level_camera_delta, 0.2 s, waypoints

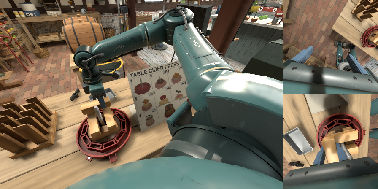R -176 361 337, 1 100 0, 43 0 -90, 34. L -471 61 -131, 0 100 0, 70 0 72, 110. Base. Head -46 43. Camera 527, 0 68 73, 100 0 0

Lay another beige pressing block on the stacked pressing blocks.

R504520491500500499466 L500500500 B500500500 E501500
